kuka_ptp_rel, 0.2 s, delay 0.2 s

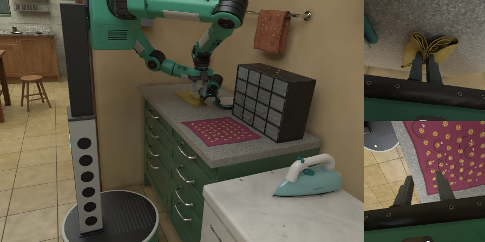R joints 90 51 -124 126 -111 63 -6, 414 -235 1099, 0 0 -100, 100 -7 0, 40. L joints 37 -10 -43 45 -16 -106 -54, 609 95 951, -1 69 -72, -100 0 0, 8. Torso joints 935. Base. Camera -186 -1394 1485, 38 85 -38, 92 -39 5

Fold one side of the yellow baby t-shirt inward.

R: PTP_REL {A1 0.00, A2 0.08, A3 -0.02, A4 -0.03, A5 0.01, A6 -0.06, A7 -0.11}
L: PTP_REL {A1 -1.43, A2 2.36, A3 2.09, A4 7.70, A5 2.19, A6 -1.80, A7 -2.35}
L: GRIP(8.0)
